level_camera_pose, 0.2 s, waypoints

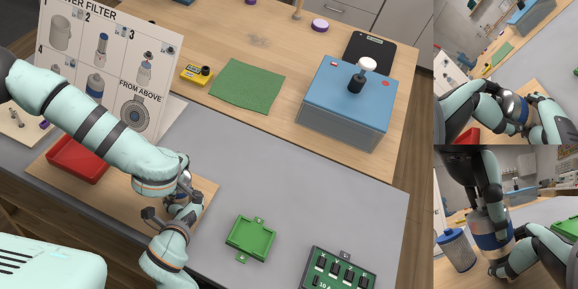R -18 749 428, -37 53 76, 90 0 44, 44, tips 13 7 105, 18 63 105, 4 65 105. L -21 686 427, 0 100 -1, -22 -1 -97, 53, tips 12 -7 104, 18 -72 105, 4 -73 105. Base. Camera 778, 7 78 62, 100 -10 0
R496687357463553576590500544044t500500500i500500500m500500500 L495671357500600499478499403053t500500500i500500500m500500500 B500500500

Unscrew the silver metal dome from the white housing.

R496688357463553576590500544029t500532493i499478494m500487497 L495671357500600500525500403038t504466492i499524496m500512498
